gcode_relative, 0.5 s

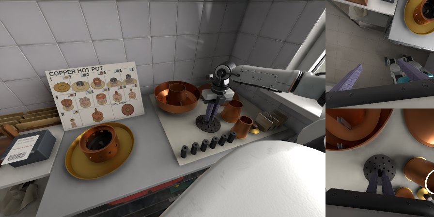R 341 -541 910, 0 -1 -100, -52 -85 1, 13. L 331 290 1129, 0 0 -100, 0 -100 0, 128. Base. Head -40 40. Camera 136 -55 1367, 59 -49 -64, -64 -77 0

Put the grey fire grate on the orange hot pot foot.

T1 G91 G1 X13.7 Y30.7 Z82.5 A0.0 B0.0 C0.0 S0.4
